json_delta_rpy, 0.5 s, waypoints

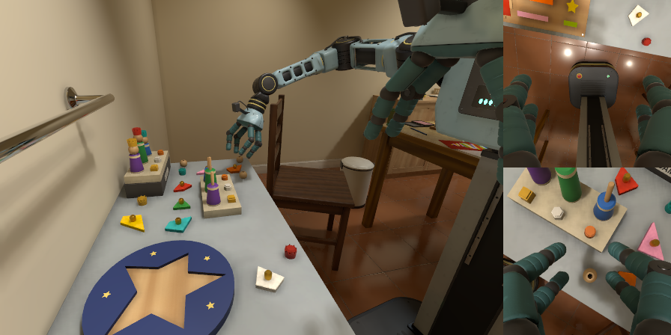R 438 -500 108, 47 19 -87, 37 -93 0, 43, tips 19 -29 131, 19 30 131, -19 29 131, -19 -29 131. L 432 58 297, 0 0 -100, 0 -100 0, 112, tips 19 66 131, 19 -66 131, -19 -66 131, -19 66 131. Base. Camera 700 202 368, -37 -84 -39, -92 39 2

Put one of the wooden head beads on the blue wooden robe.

{"right": {"position": {"x": -6.9, "y": -7.4, "z": -79.6}, "rotation": {"roll": 0.0, "pitch": 0.1, "yaw": -1.6}, "thumb": {"thumb_x": 0.0, "thumb_y": 0.2, "thumb_z": 0.0}, "index": {"index_x": 0.0, "index_y": -0.4, "index_z": -0.1}, "middle": {"middle_x": 0.0, "middle_y": 0.1, "middle_z": -0.1}, "ring": {"ring_x": 0.0, "ring_y": -0.3, "ring_z": 0.2}}, "left": {"position": {"x": 0.1, "y": 0.0, "z": -0.1}, "rotation": {"roll": 0.1, "pitch": 0.0, "yaw": 0.0}}, "base": {"forward": 0.0, "left": -0.1, "turn_left": 0.0}}
